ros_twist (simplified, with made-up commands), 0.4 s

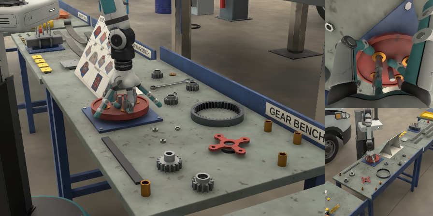R 500 -98 43, 0 0 -100, -55 84 0, 43, tips 0 -30 132, 112 -36 130, 17 23 133, -18 24 133, -111 -36 131. Base. Camera 855 -1417 584, -16 92 -37, 99 16 -2

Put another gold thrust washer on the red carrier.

twist: {linear: {x: 0.002, y: 0.001, z: 0.082}, angular: {x: 0.00, y: 0.00, z: 0.00}}
gripper: {position: 0.044}
thumb: {thumb_x: 0.000, thumb_y: 0.000, thumb_z: 0.000}
index: {index_x: 0.001, index_y: -0.001, index_z: -0.005}
middle: {middle_x: 0.000, middle_y: 0.000, middle_z: 0.000}
ring: {ring_x: 0.000, ring_y: 0.000, ring_z: 0.000}
little: {little_x: 0.000, little_y: 0.000, little_z: 0.000}
cmd_vel: {linear: {x: 0.000, y: 0.000}, angular: {z: 0.000}}
